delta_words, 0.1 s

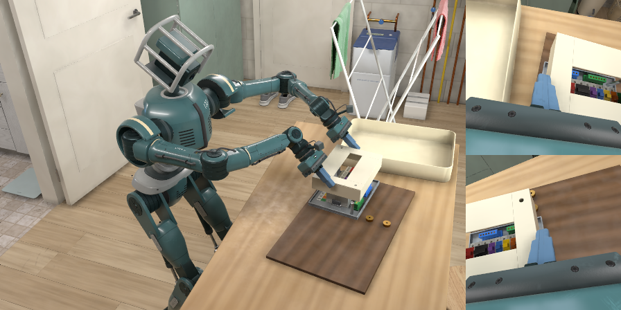R 278 1034 1425, 60 69 -41, -54 -2 -84, 0. L 409 1030 1642, 63 69 -36, -50 2 -86, 0. Base. Camera 1173, -3 53 85, 100 5 0

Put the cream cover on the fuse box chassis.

R right 2 down 27 away 13 tipaway 1 ccw 1 tipright 1 open 1 L left 6 down 27 near 6 tipnear 1 cw 1 B500500500
